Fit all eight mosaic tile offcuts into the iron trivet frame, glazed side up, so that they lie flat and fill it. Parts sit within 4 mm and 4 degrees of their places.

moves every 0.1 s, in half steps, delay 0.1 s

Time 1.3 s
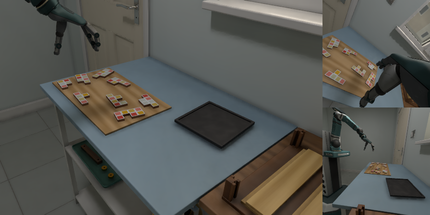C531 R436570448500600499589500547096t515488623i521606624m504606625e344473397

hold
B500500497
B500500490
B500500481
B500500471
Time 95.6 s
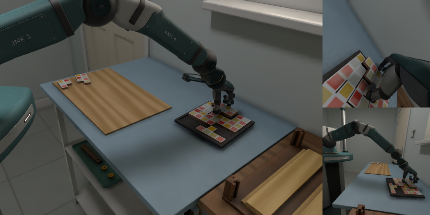C531 R559623447515598484572500569028t516518607i516576608m507545562e466526397

R502502498502502500500
R502504496
R502506496500502500500
R500508498
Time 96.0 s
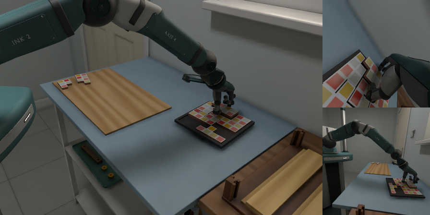C531 R559624446515598485573500569028t516518607i516576608m507545562e466527397

R500506500
R498502500500500500500
R500500500
R500500500
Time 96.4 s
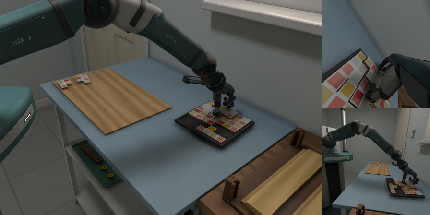C531 R560625446515598485573500569028t516518607i516576608m507545562e466527397

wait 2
Rt500506498i501494498
Rt500499500i500499500
Rt500498501i500502500
Rt500497502i500503501
hold
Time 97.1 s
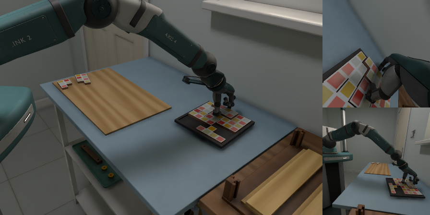C531 R560625446515598485573500569030t516517608i516578609m507545562e466527397

hold
Rt500498501
R500500500t499498501
R500490500t499497501
R500478500
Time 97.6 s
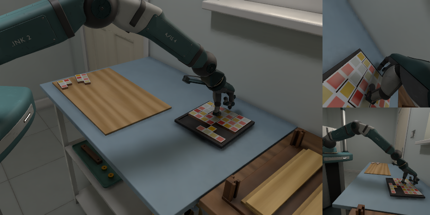C531 R560625446515598485573500569032t516515609i516580609m507545562e466527397

R500476500t500500499i499500500m500499504
R500486500m500498507
R500496500m500498508
Ri500499499m500500506
